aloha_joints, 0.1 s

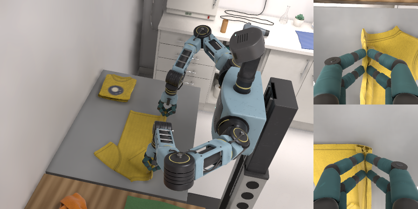R joints 107 58 -122 136 -100 71 77, 347 -184 65, 7 0 -100, -100 0 -7, 0, tips 19 -10 129, 19 7 128, -19 8 129, -19 -7 129. L joints 111 55 -125 136 -99 68 80, 344 176 65, 7 0 -100, 100 0 7, 0, tips 18 10 129, 19 -6 128, -19 -8 129, -19 8 129. Torso joints 711. Base. Camera 274 1063 1152, 8 -76 -64, -98 -18 10
[1.937, 0.956, -2.188, 2.372, -1.724, 1.194, 1.397, 0.00, 0.018, 0.010, 0.129, 0.019, -0.006, 0.128, -0.019, -0.008, 0.129, -0.019, 0.008, 0.129, 1.871, 1.015, -2.123, 2.369, -1.745, 1.238, 1.346, 0.00, 0.019, -0.010, 0.129, 0.019, 0.007, 0.128, -0.019, 0.008, 0.129, -0.019, -0.007, 0.129, 0.711, 0.000, 0.000, 0.000]

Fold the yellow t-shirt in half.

[1.876, 0.963, -2.202, 2.399, -1.776, 1.189, 1.432, 0.00, 0.018, -0.016, 0.113, 0.019, 0.028, 0.100, -0.019, 0.028, 0.100, -0.019, -0.028, 0.100, 1.829, 1.018, -2.154, 2.397, -1.789, 1.219, 1.380, 0.00, 0.019, 0.016, 0.113, 0.019, -0.028, 0.100, -0.019, -0.028, 0.100, -0.019, 0.029, 0.100, 0.711, 0.000, 0.000, 0.000]
